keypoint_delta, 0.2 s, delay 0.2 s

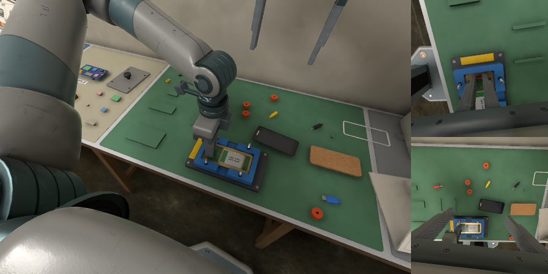R 182 234 442, 0 100 0, 88 0 -48, 128. L 16 477 322, 0 100 0, 37 0 93, 15. Base. Camera 512, 0 79 61, 100 0 0

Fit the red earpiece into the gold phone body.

R500500500501500500501500500 L499496500499500497503500505 B500500500
